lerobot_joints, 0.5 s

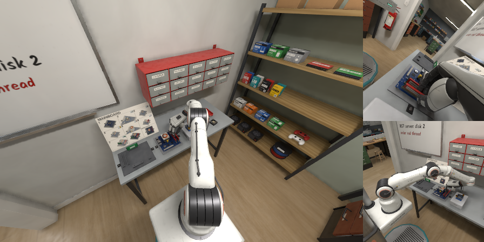R joints 33 72 51 -106 -108 78, 637 -205 49, 1 21 -98, -2 98 21, 5, tips 22 53 176, 34 79 178, 9 79 177, -14 60 80, -30 59 72. Torso joints 578. Base. Camera 12 112 881, 61 -37 -70, -52 -85 0
{"j1.pos": 33.1, "j2.pos": 72.2, "j3.pos": 51.4, "j4.pos": -106.0, "j5.pos": -108.4, "j6.pos": 77.6, "grip.pos": 4, "thumb_x.pos": 22.2, "thumb_y.pos": 52.6, "thumb_z.pos": 175.9, "index_x.pos": 33.8, "index_y.pos": 78.8, "index_z.pos": 177.9, "middle_x.pos": 9.2, "middle_y.pos": 78.6, "middle_z.pos": 177.3, "ring_x.pos": -14.4, "ring_y.pos": 60.3, "ring_z.pos": 79.9, "little_x.pos": -30.3, "little_y.pos": 59.2, "little_z.pos": 72.3, "t1.pos": 578.0, "forward.pos": 0.0, "left.pos": 0.0, "turn_left.pos": 0.0}

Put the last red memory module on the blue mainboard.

{"j1.pos": 33.1, "j2.pos": 72.3, "j3.pos": 51.3, "j4.pos": -106.0, "j5.pos": -108.3, "j6.pos": 77.5, "grip.pos": 10, "thumb_x.pos": 21.8, "thumb_y.pos": 44.4, "thumb_z.pos": 176.0, "index_x.pos": 33.8, "index_y.pos": 78.7, "index_z.pos": 176.9, "middle_x.pos": 9.6, "middle_y.pos": 78.7, "middle_z.pos": 177.2, "ring_x.pos": -14.8, "ring_y.pos": 60.7, "ring_z.pos": 79.5, "little_x.pos": -29.1, "little_y.pos": 59.1, "little_z.pos": 72.4, "t1.pos": 578.0, "forward.pos": 0.0, "left.pos": -0.1, "turn_left.pos": 0.0}
